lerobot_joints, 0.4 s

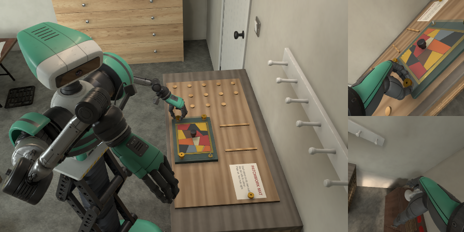R joints 120 43 -66 65 -103 106 -160, 508 -306 691, 0 0 -100, 100 0 0, 96, tips 15 -12 123, 21 106 124, 4 106 125, -13 107 122, -28 104 102. L joints -67 22 46 113 68 -33 -22, 137 538 63, 2 1 -100, -96 -29 -2, 19, tips 16 -29 124, 24 -63 125, 6 -64 125, -10 -41 58, -21 -40 53. Torso joints 442. Base. Camera 797 -716 1319, -36 66 -66, 89 45 -4
{"right_j1.pos": 120.3, "right_j2.pos": 42.7, "right_j3.pos": -65.7, "right_j4.pos": 65.1, "right_j5.pos": -103.3, "right_j6.pos": 105.7, "right_j7.pos": -160.5, "right_grip.pos": 100, "right_thumb_x.pos": 14.9, "right_thumb_y.pos": -12.1, "right_thumb_z.pos": 123.1, "right_index_x.pos": 21.1, "right_index_y.pos": 105.7, "right_index_z.pos": 124.2, "right_middle_x.pos": 3.9, "right_middle_y.pos": 106.3, "right_middle_z.pos": 125.3, "right_ring_x.pos": -12.5, "right_ring_y.pos": 106.7, "right_ring_z.pos": 121.6, "right_little_x.pos": -28.1, "right_little_y.pos": 104.4, "right_little_z.pos": 102.2, "left_j1.pos": -67.0, "left_j2.pos": 22.3, "left_j3.pos": 45.8, "left_j4.pos": 113.4, "left_j5.pos": 68.4, "left_j6.pos": -32.6, "left_j7.pos": -21.7, "left_grip.pos": 20, "left_thumb_x.pos": 16.1, "left_thumb_y.pos": -29.4, "left_thumb_z.pos": 124.2, "left_index_x.pos": 23.5, "left_index_y.pos": -62.9, "left_index_z.pos": 125.0, "left_middle_x.pos": 6.1, "left_middle_y.pos": -64.2, "left_middle_z.pos": 125.2, "left_ring_x.pos": -9.7, "left_ring_y.pos": -41.0, "left_ring_z.pos": 58.2, "left_little_x.pos": -21.2, "left_little_y.pos": -40.0, "left_little_z.pos": 53.0, "t1.pos": 441.6, "forward.pos": 0.0, "left.pos": 0.0, "turn_left.pos": 0.0}

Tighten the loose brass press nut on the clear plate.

{"right_j1.pos": 120.3, "right_j2.pos": 42.5, "right_j3.pos": -65.8, "right_j4.pos": 65.1, "right_j5.pos": -103.3, "right_j6.pos": 105.6, "right_j7.pos": -160.4, "right_grip.pos": 100, "right_thumb_x.pos": 14.9, "right_thumb_y.pos": -12.0, "right_thumb_z.pos": 123.1, "right_index_x.pos": 21.1, "right_index_y.pos": 105.6, "right_index_z.pos": 124.3, "right_middle_x.pos": 3.9, "right_middle_y.pos": 106.3, "right_middle_z.pos": 125.3, "right_ring_x.pos": -12.6, "right_ring_y.pos": 106.7, "right_ring_z.pos": 121.6, "right_little_x.pos": -28.2, "right_little_y.pos": 104.3, "right_little_z.pos": 102.2, "left_j1.pos": -52.1, "left_j2.pos": 25.7, "left_j3.pos": 52.5, "left_j4.pos": 97.0, "left_j5.pos": 92.3, "left_j6.pos": -66.0, "left_j7.pos": -78.8, "left_grip.pos": 5, "left_thumb_x.pos": 14.1, "left_thumb_y.pos": -41.4, "left_thumb_z.pos": 121.2, "left_index_x.pos": 22.7, "left_index_y.pos": -57.4, "left_index_z.pos": 123.7, "left_middle_x.pos": 5.7, "left_middle_y.pos": -57.2, "left_middle_z.pos": 123.2, "left_ring_x.pos": -9.7, "left_ring_y.pos": -42.0, "left_ring_z.pos": 56.2, "left_little_x.pos": -21.2, "left_little_y.pos": -41.0, "left_little_z.pos": 51.0, "t1.pos": 442.1, "forward.pos": 0.0, "left.pos": -0.1, "turn_left.pos": 0.0}
